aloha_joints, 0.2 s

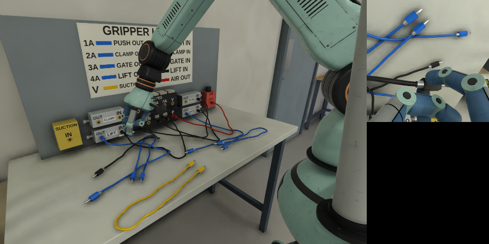R joints -27 28 104 30 30 -75, 446 320 149, 8 39 -92, 21 89 40, 20, tips 0 28 103, 10 0 141, -15 1 143. Torso joints 281. Base. Camera -102 539 413, 72 -58 -37, -63 -78 -1
[-0.472, 0.487, 1.815, 0.529, 0.523, -1.311, 0.14, 0.000, 0.028, 0.103, 0.010, 0.000, 0.141, -0.015, 0.001, 0.143, 0.281, 0.000, 0.000, 0.000]

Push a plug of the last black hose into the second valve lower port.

[-0.448, 0.352, 1.993, 0.538, 0.354, -1.039, 0.03, 0.000, 0.028, 0.103, -0.005, -0.001, 0.133, 0.004, 0.000, 0.134, 0.281, 0.000, 0.000, 0.000]
